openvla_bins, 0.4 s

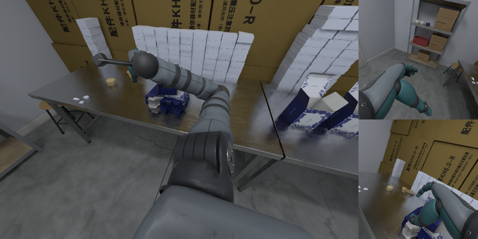R -185 -188 486, -38 24 89, -13 -97 20, 78, tips 15 17 124, 21 82 125, 4 139 114, -16 134 108, -35 118 92. L -397 177 157, -26 -5 96, 95 -20 24, 96, tips 15 12 123, 21 -106 124, 4 -106 125, -13 -107 122, -28 -104 102. Camera 546, 0 -69 -72

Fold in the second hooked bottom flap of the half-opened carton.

168 117 162 144 168 132 208 128 128 128 128 128 128 128 128 128 128 128 128 128 128 128 128 128 128 128 128 128 255 128 128 128 128 128 128 128 128 128 128 128 128 128 128 128
